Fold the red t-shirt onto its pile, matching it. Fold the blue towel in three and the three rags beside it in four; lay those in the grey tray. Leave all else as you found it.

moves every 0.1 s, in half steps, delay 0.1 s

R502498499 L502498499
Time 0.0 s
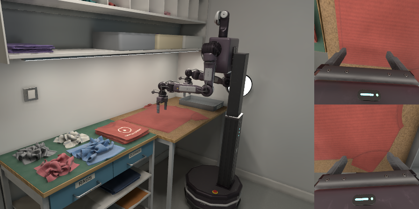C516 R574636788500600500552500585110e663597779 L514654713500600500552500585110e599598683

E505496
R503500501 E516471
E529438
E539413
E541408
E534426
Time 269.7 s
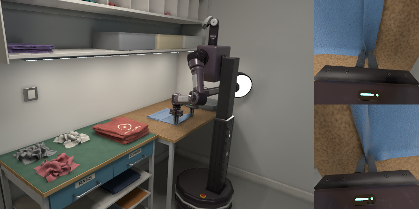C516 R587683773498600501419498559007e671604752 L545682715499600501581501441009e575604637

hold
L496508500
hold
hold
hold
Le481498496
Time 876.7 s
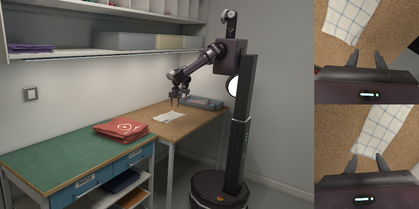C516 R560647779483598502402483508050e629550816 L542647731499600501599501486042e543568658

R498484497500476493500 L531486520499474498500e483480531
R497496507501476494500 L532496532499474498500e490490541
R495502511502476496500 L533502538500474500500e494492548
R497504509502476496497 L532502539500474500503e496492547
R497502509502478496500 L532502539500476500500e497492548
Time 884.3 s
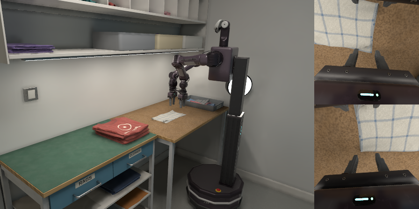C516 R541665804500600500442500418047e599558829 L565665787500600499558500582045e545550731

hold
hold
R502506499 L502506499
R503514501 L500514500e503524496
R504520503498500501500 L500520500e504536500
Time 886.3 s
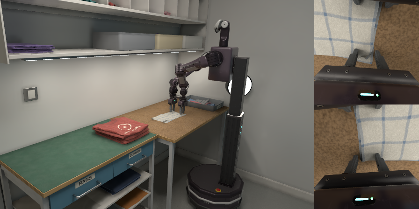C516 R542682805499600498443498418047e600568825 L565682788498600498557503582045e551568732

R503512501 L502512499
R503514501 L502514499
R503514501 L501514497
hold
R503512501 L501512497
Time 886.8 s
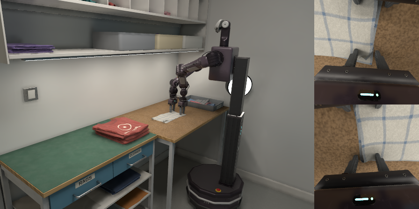C516 R542683805498600498443497418047e599568824 L565683788497600498557504582046e552569733

R503510501
R502510499502502499495 L501510497502500499496
L500510496
R501508497500500500492 L499510494502500499491
R500508496500500500492 L496508493
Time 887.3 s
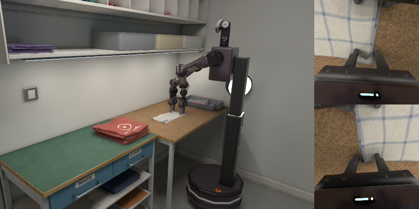C516 R542683805498600498443497418045e599569823 L565683788498600497557503582045e552569733

R500508496502500499492 L495508491500500500500
R499508494 L500508496502500499494
R502508495500500500496 L499508494500500500492
R499508494 L500510496
R500508496498500501496 L500510496500500500493
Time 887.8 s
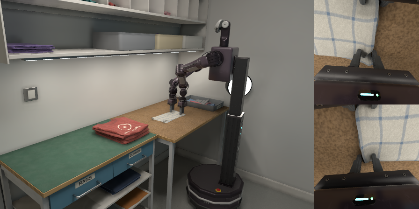C516 R541683803498600497443496418027e599569823 L564683786497600496557505582029e552569732

R499510494499500503500 L497508495
R502508495499500503495 L500508496500500500495
R499508494496500502500 L497510495499500503500
R500510496496500502496 L497510495497500504495
R499510494
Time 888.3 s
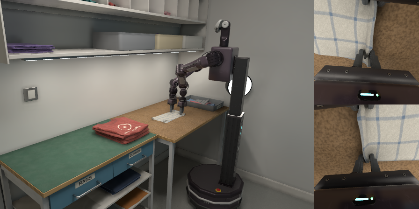C516 R540683802496600495443493418018e600569824 L564683785496600495557507582018e552568733

R498508492498500501495 L499510494498500501496
R497508490 L496510493
R500510491498500501497 L496510493500500500496
R499510489 L495512491
R499510489500500500497 L497512490502500499497
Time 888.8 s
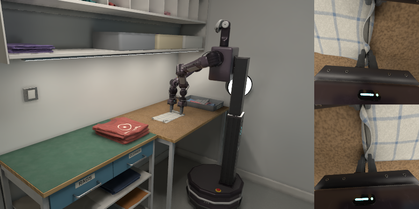C516 R539683802495600493443492418007e600569824 L563683785495600492557509582007e553569733

R498510488 L494510489
R498510488 L493510486
R499510489
R500510491500500500497 L493512488499500503497
hold
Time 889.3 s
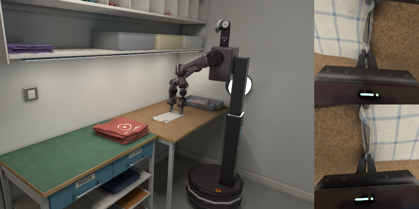C516 R539683801495600493443492418004e599569823 L563683784496600494557508582006e551568732

L496510488498500501500
hold
hold
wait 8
R501506493 L494506489
R501504493 L494504489
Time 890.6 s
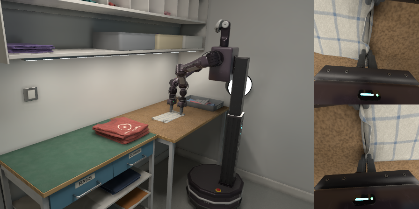C516 R539683801495600494443492418003e599569823 L563683784495600493557508582005e551568732

R501500493 L498500492
R501496493 L499496494
R502490495 L499490494
R503486496 L499486494
R502484495 L502486495
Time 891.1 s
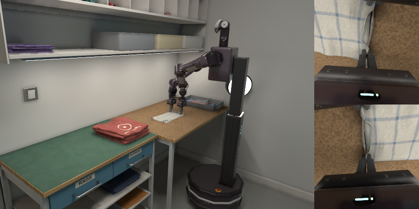C516 R538682800495600493443492418003e599569824 L562682783495600493557509582004e550568731

R500482496 L500484496
R500482496 L499482494
R502482495 L499482494
R500484496 L499484494
R501488497 L500490496
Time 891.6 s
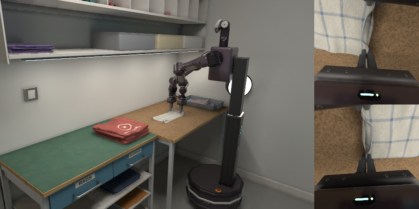C516 R538678799495600493443492418003e599566825 L561677782495600493557509582004e548565730

hold
hold
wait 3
R503500496
hold
hold
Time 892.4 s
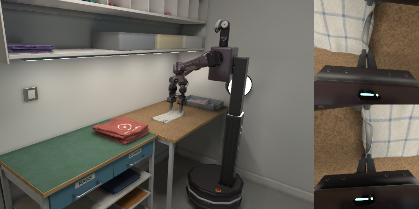C516 R538677799495600493443492418003e599566826 L561677782495600493557509582004e547564729

hold
R497488495498502501500 L495488491498502501500
R493476490496504502500 L490476485496506502500
R488462486496508505500 L483462480497508504500
R485450481494510505500 L480452474496510505500e479476482
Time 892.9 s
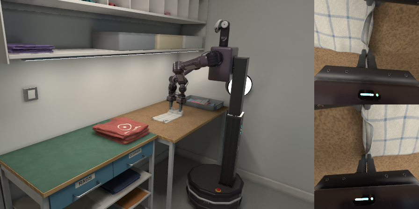C516 R537673798494599491441489420003e600565827 L559673780494599491559511580004e546563729

R481442481494512505500 L473442471492512506500e480476479
R480440479492514506500 L471440470490514507500e484468486
R485448488490516507500 L473450478490518507500e491462500
R493458499491520509500 L476460488491520509500e499458516
R497466506492522511500 L478466493492522511500
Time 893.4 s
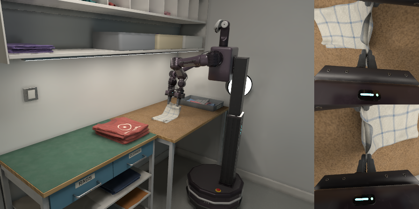C516 R531659794486598486432480430003e602559832 L552659774486598486569520570004e541554724

R497466508492522511500 L478466493490522512500
R497466506492522511500 L478466493490522512500
R496466505492522511500 L477466492492522511500
R496466505492524511500 L477466492492522511500
R494466505490524512500 L477466492492522511500
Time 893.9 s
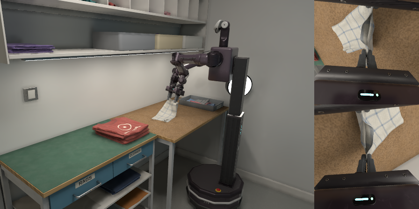C516 R530650796472594483421467447003e610558841 L545650773472595483579532553004e541545727

R495466507490522512500 L478464493492524511500
R497464506492522511500 L478464493493522513500
R498466505495522512500e522494516 L478466496494522514500
R498468505496522514500e522494516 L478470498496522514500e501484502
R499470503497522515500 L479470500497522515500
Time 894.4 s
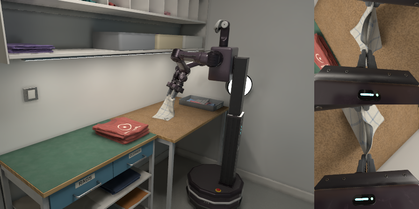C516 R529640798458589484417455468003e618558848 L539641772458589485583545532004e542537728

R499470503499522514500 L478468500497522515500
R500468504499522514500 L478468500499522514500
R500468504499520514500 L479470500499520514500
R499468503499520514500 L479468500497520515500
R500468504497522515500 L478466500497522515500
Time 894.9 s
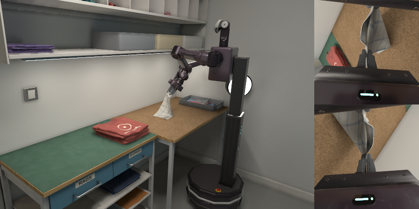C516 R528632800444582493419443486003e625558851 L532632772443582493581557514004e542532728

R500468504497522515500 L480468501499522514500
R500468504499522514500 L480468501499522514500
R500468504499522514500 L479468500499522514500
R500468504499522514500 L478468500499522514500
R497466504500522513500 L477468503499522514500
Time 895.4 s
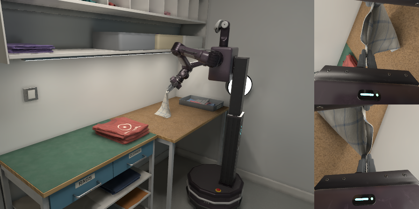C516 R528624802432573504427432504003e629558853 L526624774432574505573568496004e542525726

R495466503502522512500 L476468506502522512500
R494468501504524512500 L472466508504522512500e493468470
R496468500504524512500 L471466506503524510500e493468465
R496466500503524510500 L472466508503524510500
R494466501503524510500 L473468509503524510500e483484446
